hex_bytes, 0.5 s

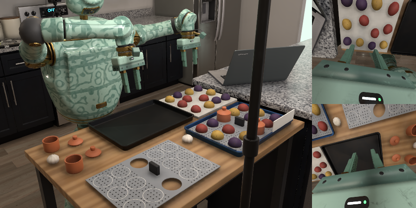R -97 383 1067, 12 98 -13, -75 0 -66, 40. L 153 413 1484, 7 99 -10, -82 0 -57, 55. Base. Camera 596, -1 39 92, 100 3 0

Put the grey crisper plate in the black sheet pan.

C3BA3EBCD802A2A7E7A3369B58EAC97E596D960800800800800
